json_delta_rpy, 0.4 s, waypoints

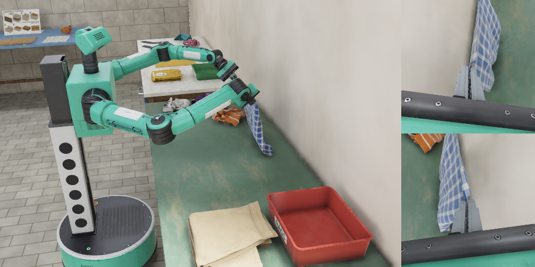R 795 -293 294, 51 65 -56, 74 -1 67, 3. L 796 -49 295, 49 -68 -55, -74 1 -67, 2. Base. Camera 289 -1908 968, 14 88 -45, 98 -17 -3

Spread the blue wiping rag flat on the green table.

{"right": {"position": {"x": -60.8, "y": 0.4, "z": -50.0}, "rotation": {"roll": -0.1, "pitch": 2.4, "yaw": -0.1}, "grip": 0.00}, "left": {"position": {"x": -51.0, "y": -1.3, "z": -50.0}, "rotation": {"roll": 0.3, "pitch": 2.3, "yaw": 0.2}, "grip": 0.01}, "base": {"forward": 0.0, "left": 0.1, "turn_left": 0.0}}
